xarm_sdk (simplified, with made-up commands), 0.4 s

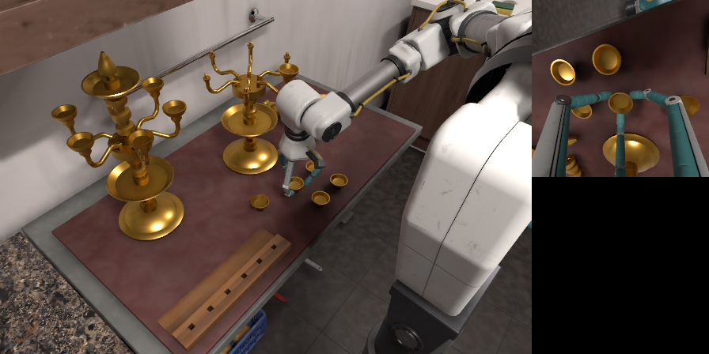R 436 -217 38, 9 -15 -99, 65 76 -5, 40, tips 0 -26 199, 23 13 199, -22 13 199. Base. Camera -21 363 791, 50 -51 -70, -71 -70 1
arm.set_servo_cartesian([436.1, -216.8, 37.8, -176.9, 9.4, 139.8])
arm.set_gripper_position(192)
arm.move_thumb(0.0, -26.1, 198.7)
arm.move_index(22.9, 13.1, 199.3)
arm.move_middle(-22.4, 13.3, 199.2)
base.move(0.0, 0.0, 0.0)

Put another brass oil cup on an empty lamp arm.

arm.set_servo_cartesian([433.2, -225.8, 76.4, -176.8, 9.3, 139.3])
arm.set_gripper_position(115)
arm.move_thumb(0.0, -10.2, 194.4)
arm.move_index(1.4, 1.0, 192.1)
arm.move_middle(-1.1, 0.4, 192.2)
